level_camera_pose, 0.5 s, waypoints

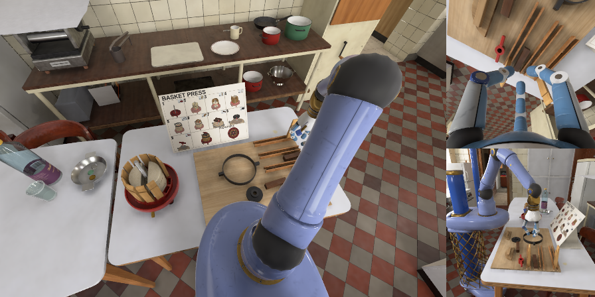R 331 630 502, -1 100 0, -26 0 96, 26, tips 0 -21 147, 18 10 146, -18 11 147. Base. Head -13 54. Camera 833, 0 81 58, 100 0 0
R583658375499600500474500596026t500500500i500500500m500500500 B500500500 E500500

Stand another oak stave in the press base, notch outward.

R599661376500600500478500598026t500499499
